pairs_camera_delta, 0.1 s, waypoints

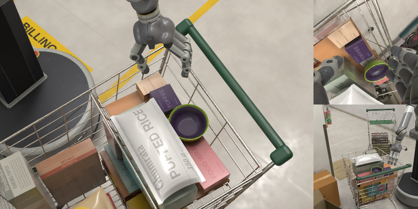R 23 -112 1273, 23 66 71, 97 -7 -25, 97, tips 0 -61 176, 30 59 178, 0 59 178, -30 59 178. Camera 2085, 0 -49 -87

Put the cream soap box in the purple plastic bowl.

position x=-15 y=-2 z=+8 rotation rx=+2.4 ry=-12.8 rz=-10.5 grip=-1 thumb thumb_x=+0 thumb_y=-1 thumb_z=+0 index index_x=+0 index_y=+0 index_z=+0 middle middle_x=+0 middle_y=+0 middle_z=+0 ring ring_x=+0 ring_y=+1 ring_z=+0
